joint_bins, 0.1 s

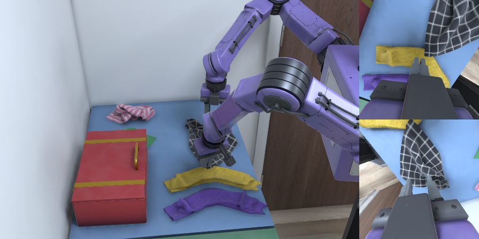R joints 129 40 45 114 -47 -76 -8, 453 -176 120, 0 0 -100, 100 -7 0, 40. L joints 129 4 35 106 -43 -25 8, 475 -4 61, 16 -29 -94, -87 -49 0, 4. Torso joints 699. Base. Camera 435 950 890, 10 -82 -57, -99 -11 -2

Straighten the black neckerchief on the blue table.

128 128 128 127 128 128 127 108 128 128 128 128 128 128 128 20 128 128 128 128
